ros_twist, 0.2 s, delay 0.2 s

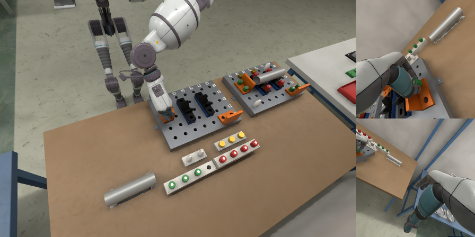R 542 -404 316, 0 0 -100, 100 0 0, 119, tips 21 -14 152, 30 130 154, 6 130 155. L 816 105 88, 3 26 -96, -99 -9 -5, 8, tips 21 -38 153, 24 -77 155, 9 -56 78. Base. Camera 1169 -41 674, -45 27 -85, 38 92 9

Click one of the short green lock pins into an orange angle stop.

right_twist: {linear: {x: 0.000, y: 0.000, z: 0.000}, angular: {x: 0.00, y: 0.00, z: 0.00}}
right_gripper: {position: 0.119}
right_thumb: {thumb_x: 0.000, thumb_y: 0.000, thumb_z: 0.000}
right_index: {index_x: 0.000, index_y: 0.000, index_z: 0.000}
right_middle: {middle_x: 0.000, middle_y: 0.000, middle_z: 0.000}
left_twist: {linear: {x: 0.001, y: 0.001, z: -0.031}, angular: {x: 0.00, y: 0.00, z: 0.00}}
left_gripper: {position: 0.000}
left_thumb: {thumb_x: 0.005, thumb_y: -0.001, thumb_z: 0.003}
left_index: {index_x: 0.000, index_y: 0.000, index_z: 0.000}
left_middle: {middle_x: 0.000, middle_y: 0.000, middle_z: 0.000}
cmd_vel: {linear: {x: 0.000, y: 0.000}, angular: {z: 0.00}}
